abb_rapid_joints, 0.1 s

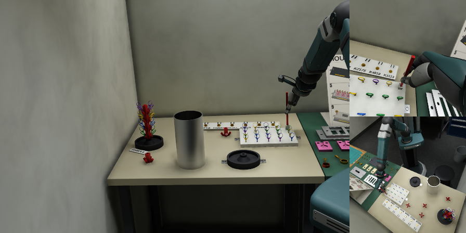R joints 32 39 94 4 35, 644 -333 97, 34 20 -92, 50 -87 0, 0, tips 15 38 124, 16 57 125, 7 44 68. Torso joints 577. Base. Camera -373 868 653, 79 -51 -34, -57 -82 -8
MoveAbsJ [32.4,39.2,94.3,3.6,35.3], vmax, fine, tool0;
g_MoveTo 0.0;
Set_thumb [15.4,38.0,124.1];
Set_index [16.1,57.1,125.2];
Set_middle [6.5,44.1,68.2];
Set_torso [576.8];
Set_base [0.0,0.0,0.0];

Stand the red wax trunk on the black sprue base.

MoveAbsJ [32.5,38.2,94.5,4.4,35.2], vmax, fine, tool0;
Set_thumb [16.1,43.6,122.4];
Set_index [16.9,51.6,123.5];
Set_middle [6.5,44.0,67.6];
